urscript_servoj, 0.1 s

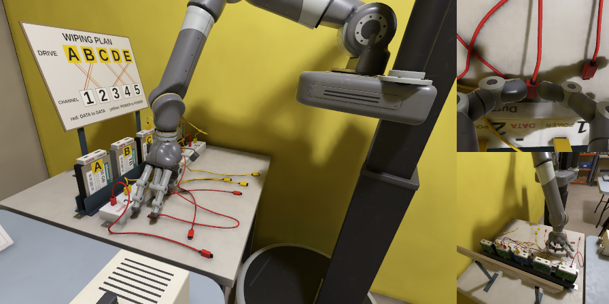R joints -21 67 24 99 -60 27 -35, 447 357 40, -2 6 -100, -33 94 6, 9, tips 0 -18 158, 30 109 169, 0 14 159, -30 109 168. Torso joints 863. Base. Camera -54 755 454, 52 -76 -39, -80 -59 8
servoj([-0.3633, 1.1681, 0.4221, 1.7364, -1.0456, 0.4733, -0.6142])
rq_move(239)
set_thumb([0.000, -0.018, 0.158])
set_index([0.030, 0.109, 0.169])
set_middle([0.000, 0.014, 0.159])
set_ring([-0.030, 0.109, 0.168])
set_torso([0.863])
set_base([0.000, 0.000, 0.0000])

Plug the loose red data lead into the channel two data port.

servoj([-0.3462, 1.1255, 0.4454, 1.7656, -1.0316, 0.5020, -0.6368])
rq_move(255)
set_thumb([0.000, -0.008, 0.152])
set_index([0.030, 0.105, 0.173])
set_middle([0.000, -0.003, 0.150])
set_ring([-0.030, 0.102, 0.172])
set_base([0.000, 0.000, 0.0002])
